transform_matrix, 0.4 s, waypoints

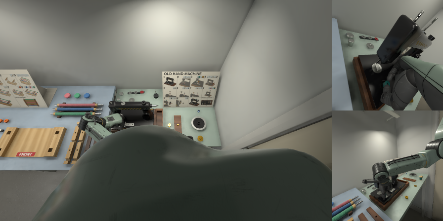R 561 171 66, 0 0 -100, 26 -97 0, 5, tips 22 38 129, 24 71 131, 8 53 78, -13 51 69. Base. Camera 90 -23 982, 43 -17 -88, -36 -93 0
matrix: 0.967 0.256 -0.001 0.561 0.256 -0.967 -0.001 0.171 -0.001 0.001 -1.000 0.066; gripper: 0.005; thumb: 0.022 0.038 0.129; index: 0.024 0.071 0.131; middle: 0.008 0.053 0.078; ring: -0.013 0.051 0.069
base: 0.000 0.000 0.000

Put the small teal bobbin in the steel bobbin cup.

matrix: 0.966 0.257 -0.031 0.559 0.256 -0.966 -0.016 0.172 -0.034 0.008 -0.999 0.062; gripper: 0.000; thumb: 0.023 0.042 0.127; index: 0.025 0.067 0.129
